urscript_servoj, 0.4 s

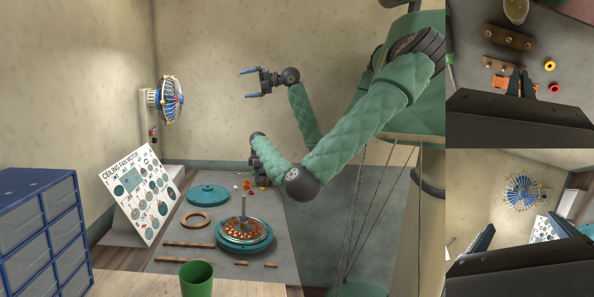R joints 19 -7 -28 134 -21 -76 78, 701 1 1346, 98 11 -17, -10 -42 -90, 110. L joints 38 23 -67 101 44 -96 80, 634 -21 869, 0 0 -100, -25 97 0, 6. Torso joints 901. Base. Camera 401 1270 1403, 30 -92 -27, -95 -31 0
servoj([0.3276, -0.1137, -0.4806, 2.3419, -0.3723, -1.3205, 1.3659]) # right
rq_move(0) # right
servoj([0.6671, 0.4030, -1.1693, 1.7705, 0.7598, -1.6697, 1.4029]) # left
rq_move(241) # left
set_torso([0.901])
set_base([0.000, 0.000, 0.0000])

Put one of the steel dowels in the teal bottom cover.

servoj([0.6959, 0.4972, -1.1684, 1.8634, 0.8248, -1.6772, 1.2914]) # left
rq_move(255) # left
set_base([0.000, 0.000, -0.0002])
